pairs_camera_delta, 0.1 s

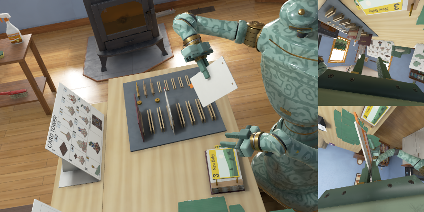R 183 -116 1321, 41 90 -13, 76 -26 59, 6. L 251 126 1326, -70 2 72, -52 67 -53, 34. Base. Camera 1257, -16 -72 -67

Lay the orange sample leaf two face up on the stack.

R: position x=+0 y=+0 z=+0 grip=-6 | L: position x=-1 y=-25 z=-8 rotation rx=+5.1 ry=-4.5 rz=+11.7 grip=+2 | base forward=+0 left=+0 turn_left=+0.0
